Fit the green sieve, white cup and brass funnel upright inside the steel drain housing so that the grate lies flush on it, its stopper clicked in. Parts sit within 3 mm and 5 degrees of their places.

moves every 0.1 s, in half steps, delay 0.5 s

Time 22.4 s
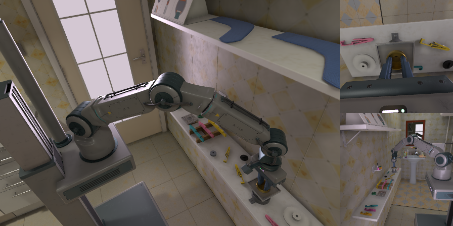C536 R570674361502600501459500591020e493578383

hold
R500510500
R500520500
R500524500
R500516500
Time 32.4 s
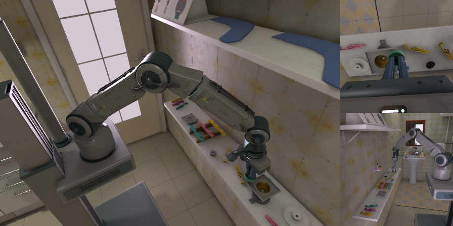C536 R564666366507600503460500592009e486564384

hold
hold
R500506500
R502514499
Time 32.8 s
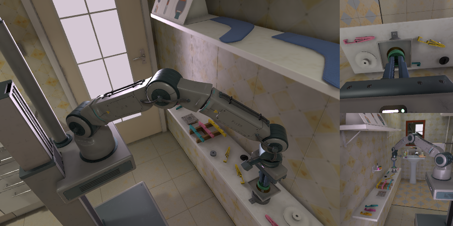C536 R570669361507600503460500592009e490573381

R502520499
R500520500
R500516500
R500514500
R500512500
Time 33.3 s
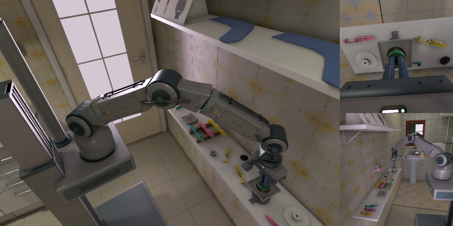C536 R570670362507600503460500592009e490573381

R498512501
R500512500
R500510500
R500506500
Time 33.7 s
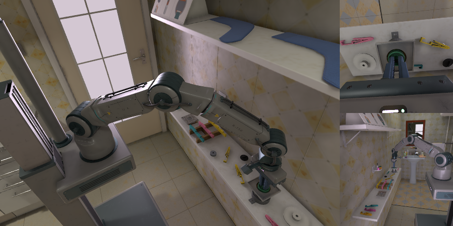C536 R571674361507600503460500592009e491575381

hold
hold
R500502500501500502507
hold
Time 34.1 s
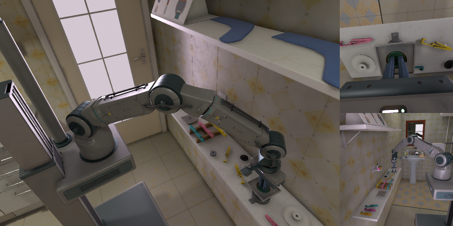C536 R571676361507600503460500592009e491576381

hold
hold
R500492500
R500478500
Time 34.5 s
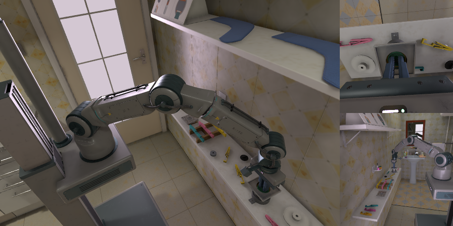C536 R571676361507600503460500592016e492577381

R493462512
R479452532
R464456559
R449470581
R442486594
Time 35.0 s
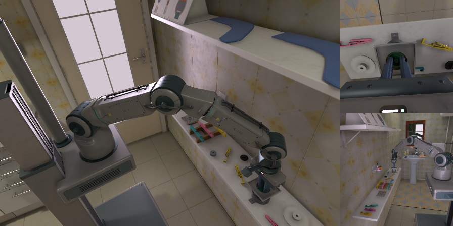C536 R571676361506600503460500592016e491576381

R439494599501500502500
R439500599499500502500
R439502599499500502500
R439504599499500504500
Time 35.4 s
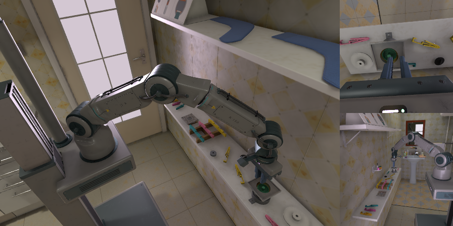C536 R565667370507600503460500592016e486563387

R438504597
R438506597
R437506599499500502500
R439508599499500504484
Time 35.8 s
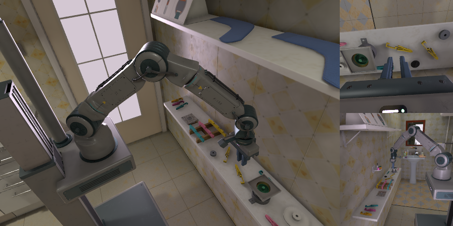C536 R553666390506600502460500592016e480552398

R439508599
R440506596499500502500
R438506597
R439508599499500502500
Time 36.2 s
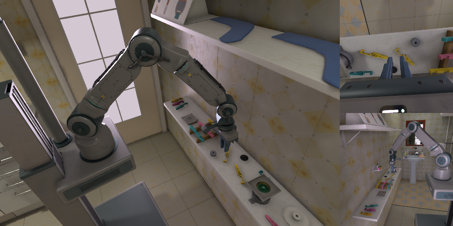C536 R542667408505600502460500592016e476547406

R439508599
R443506599501500502500
R446508601499500504500
R455508605
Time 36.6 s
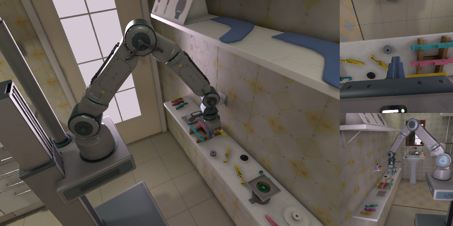C536 R528669431503600501460500592000e470542422

R464510608
R479510611
R496512611
R506524604
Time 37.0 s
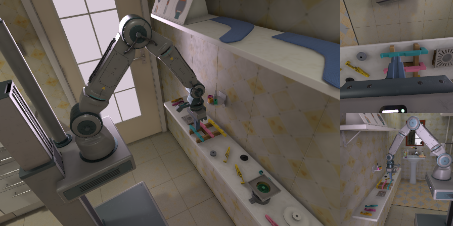C536 R517670449502600501460500592000e466541431

R512542588
R509550560
R506544530
R502528508
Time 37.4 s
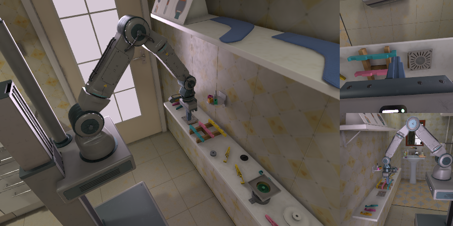C536 R509672474500600500460500592000e462546447

hold
R500504500
R500500500
hold
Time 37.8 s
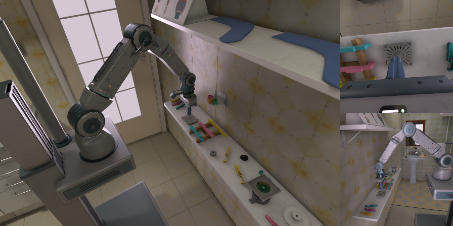C536 R511681490500600500460500592000e465556456

R500506500
R500516500
R502524499
R502524499
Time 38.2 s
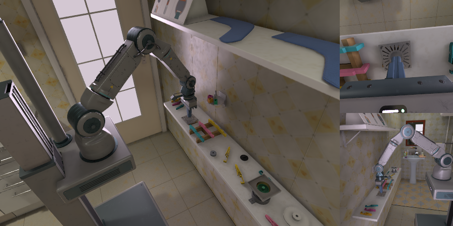C536 R511683491500600500460500592000e466557457

R500516500500498500500
hold
R500502500
hold
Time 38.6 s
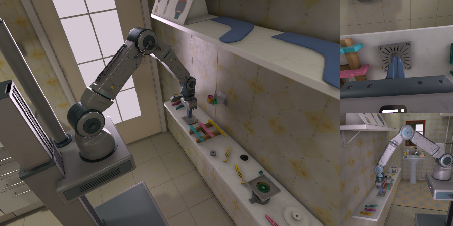C536 R511686491500600500460500592000e467559458

hold
R499500498500500500511
hold
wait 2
R500492500
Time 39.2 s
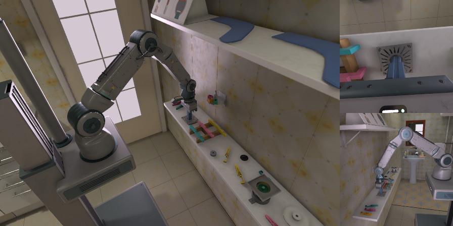C536 R511689491500600500460500591000e468560458

R500480500
R500458492
R496438478
R493436450
R487456419
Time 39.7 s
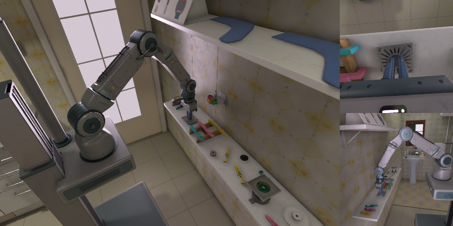C536 R511689490500600500460500591008e468560458

R491476395
R502486388
R517488390
R532490393500502500500
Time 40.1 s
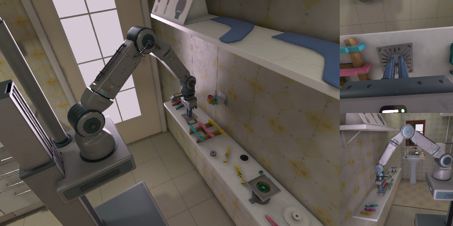C536 R511681489500600500460500591008e465555455

R543488396502502499500
R550490398502502499500
R555490401502502499500
R560492404502502499500
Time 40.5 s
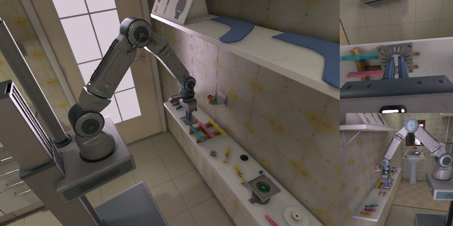C536 R510675469500600500460500591008e464545443

R560492404
R560492404502502499500
R560492404
R562490403501502498500
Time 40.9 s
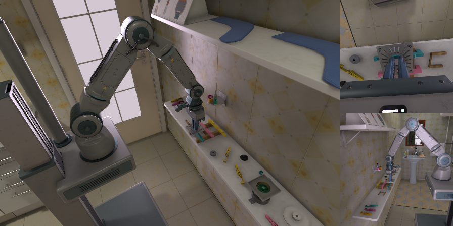C536 R518673447500600501461499592008e468543429

R560492406
R560490406502502499500
R560492404504502499500
R561492401
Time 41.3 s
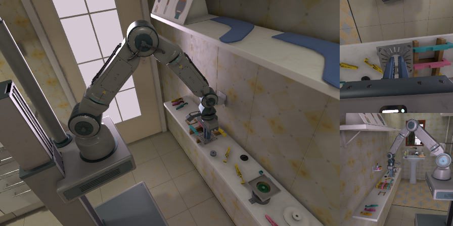C536 R531671425501600503462497592008e475546414

R560494404
R560494406501502498500
R560498404
R559500402
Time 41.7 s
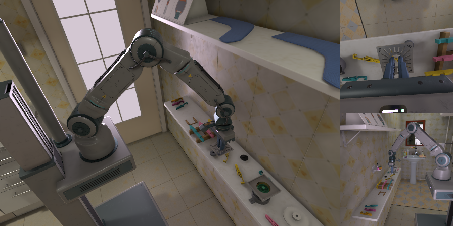C536 R544670405501600504463496593008e480551402

R558506406502500499500
R554510414
R542512431
R528514458
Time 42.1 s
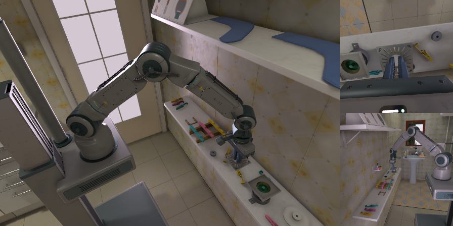C536 R556669385502600506464495593008e485560391

R515510479
R506504492
R501498498
hold
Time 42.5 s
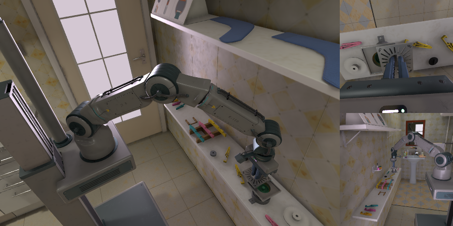C536 R568670366502600507464494593008e491575381

hold
hold
R501502502
R501504502
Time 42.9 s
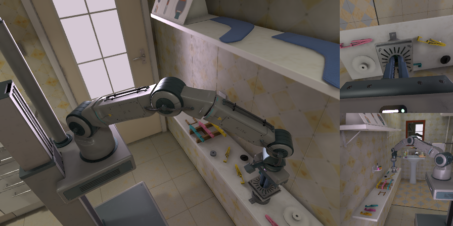C536 R571672361502600507464494593008e492578380

R499506502
R498506501
R498504499
R498502494498502501500
R498502494495502503500
R499504498493500504500
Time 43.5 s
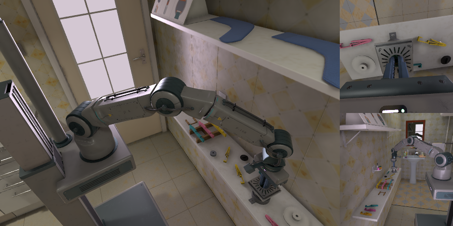C536 R571673362502600507464495593008e492579380

R501504502491500504500
R501504502492500502500
hold
hold
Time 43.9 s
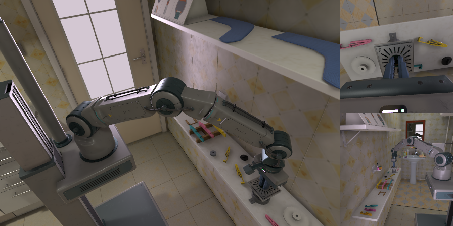C536 R570674361502600506465495593008e492579380

hold
R500498500500500500495
hold
hold
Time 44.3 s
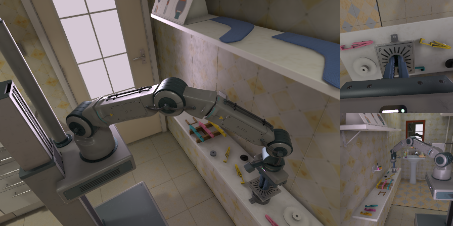C536 R571675361500600500465500594008e494580383

hold
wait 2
R500498500
R500488500
R500474506
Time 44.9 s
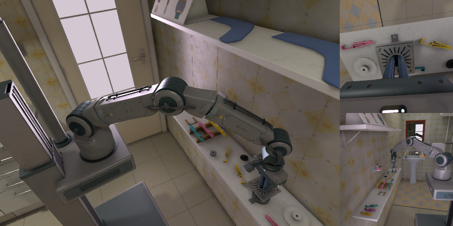C536 R571675361500600500465500594000e493580383

R499462527501500498500
R496462555501500496500
R497482583502502493500
R496506602504502491521
R496522611504502491500
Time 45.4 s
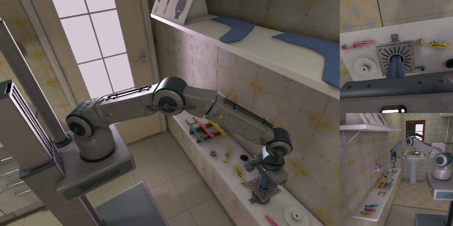C536 R571673361500600500465500594000e493578383

R496522611504502491500
R496522611504502491500
R495526609504502491500
R496536596502502491500
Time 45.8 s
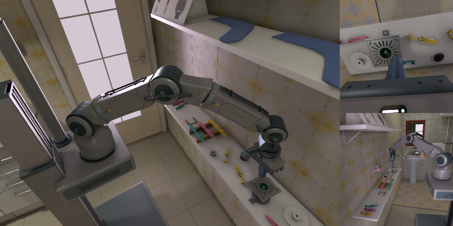C536 R570668374504600501465500594000e491569390

R497546575502502493500
R499546544
R499534519501500498500
R499518504
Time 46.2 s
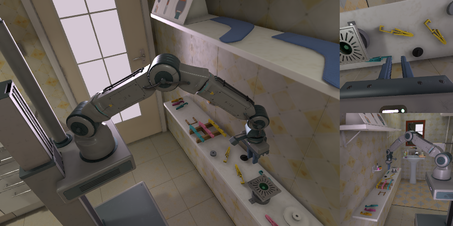C536 R569672394510599504467500594021e490566398

hold
hold
hold
hold
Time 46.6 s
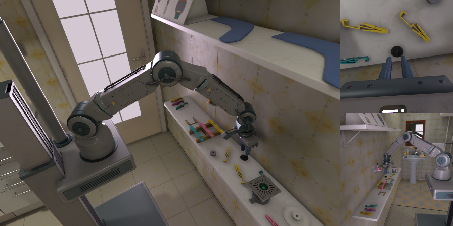C536 R569681410515599505468500595021e492569407

R499506498
R499514496
R499520496
R499522498
R500520500
R500516500
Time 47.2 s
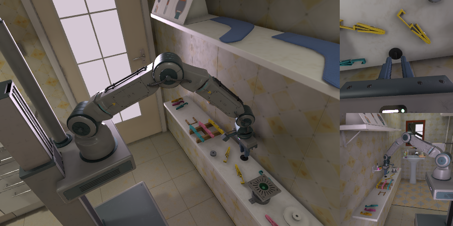C536 R569683411515599505468500595021e492569407

hold
R500502500
hold
hold
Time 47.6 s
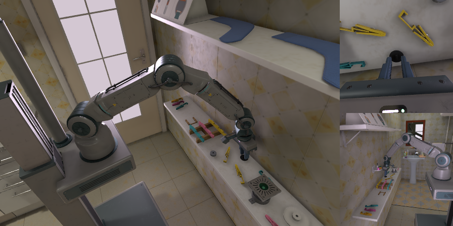C536 R569687410515599505467500595021e493572406

R500500500501500502479
hold
hold
hold
R500494500
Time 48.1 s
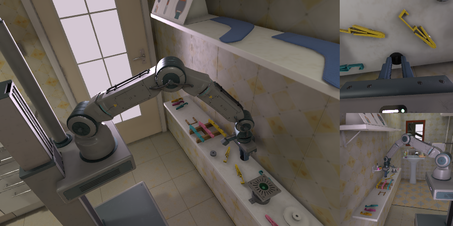C536 R569688410515599505467500595021e494573406

R500484500
R500464500
R499440498
R501430481
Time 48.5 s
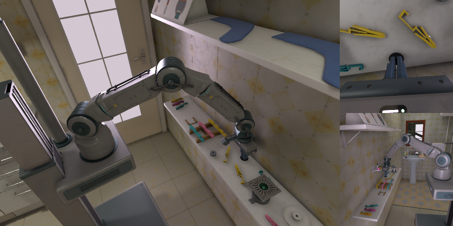C536 R569688410514599505467500595004e494573406

R502436452500498500500
R503452425500496500500
R503466408500496500500
R504476402500496500500
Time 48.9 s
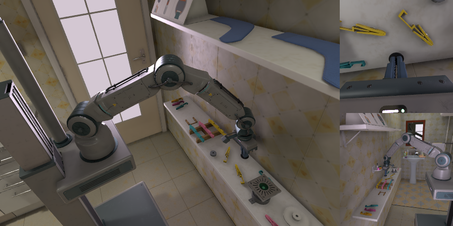C536 R569682410515599505467500595004e492569406

R504480398500496500500
R504480396500494500500
R504480396
R504486404500496500500
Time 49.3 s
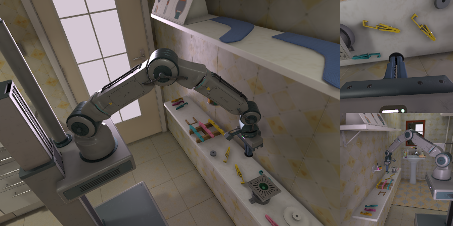C536 R569671396515599505466500594004e488563398

R503500415500496500500
R502516437
R502524467
R499520490
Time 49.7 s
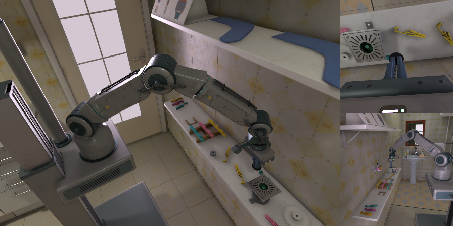C536 R570667375514599506462500593004e487565386

R499510498
hold
R500500500
hold
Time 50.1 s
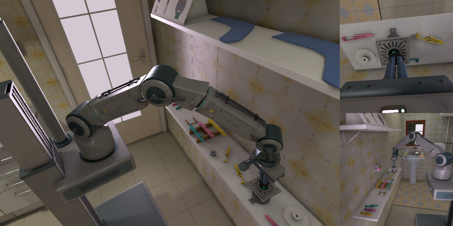C536 R570669362514599507461499592004e487569378

R500500500
R500504500
R500508500
R500510500499500498500
R500510500
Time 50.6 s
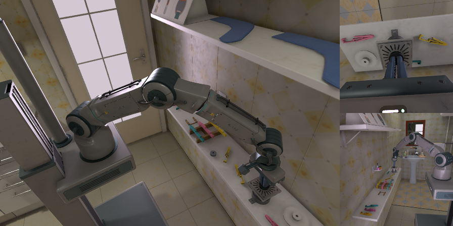C536 R570670361514599506461500592004e488570378

R500508500
R500506500
hold
hold
R500510500
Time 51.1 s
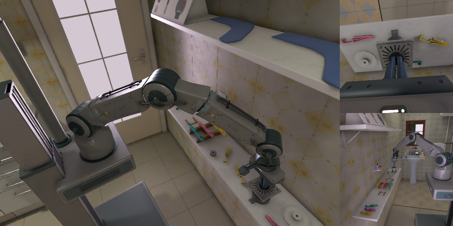C536 R570672361515599506461500592004e488571378

R500516500
R502522501
R502528501
R502530501
R502532501
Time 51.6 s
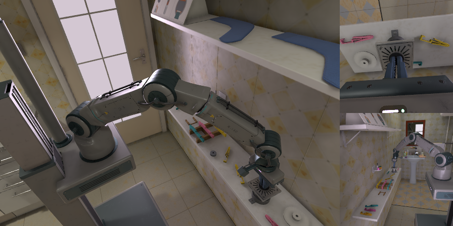C536 R570672361515599506461501592004e488571378

hold
R502534501
hold
hold
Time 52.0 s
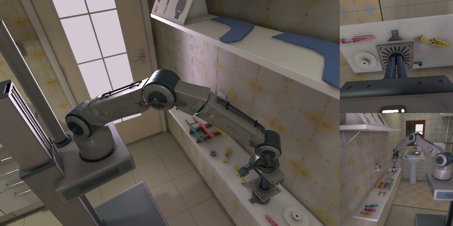C536 R571672361515599505461501592004e489572378

R502524501
R501514502
R500504500
R500496500
R500494500
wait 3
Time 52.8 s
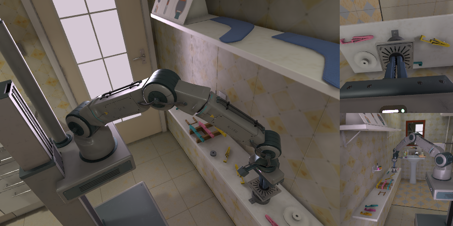C536 R571672361515599505461501592004e488571378

R501502502
R501504502500500500522
R500504500
hold
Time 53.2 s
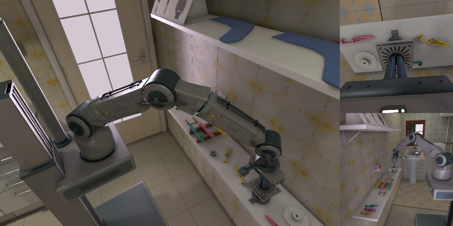C536 R571672361515599506461500592004e488571378

hold
hold
R498490501
R496478499
R493462498
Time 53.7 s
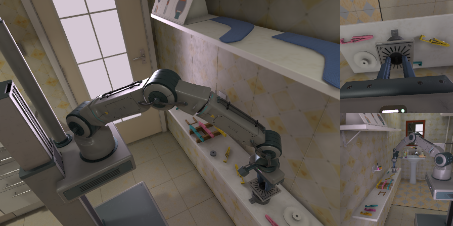C536 R571672361515599506461500592026e488571378

R488450495
R484438494
R481438492
R484452494
R488470495
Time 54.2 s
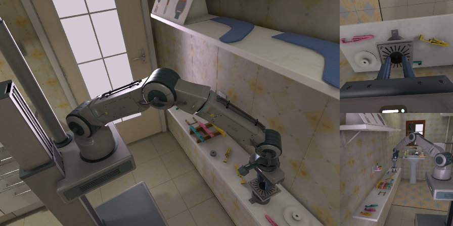C536 R570670361515599506461500592026e487568378

hold
R498496501
R500500500
hold
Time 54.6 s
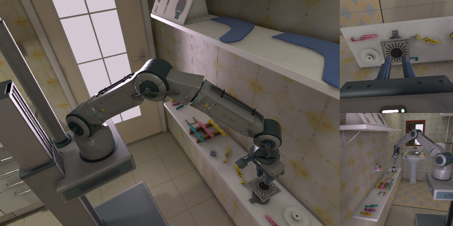C536 R567659360515599506461500592026e483562379

hold
hold
hold
hold
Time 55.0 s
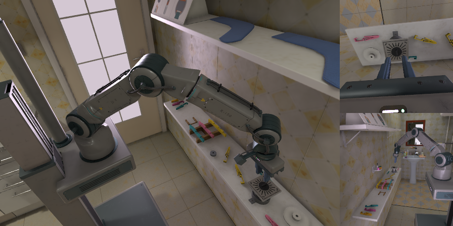C536 R566655359515599506461500592026e481559379

hold
hold
hold
hold
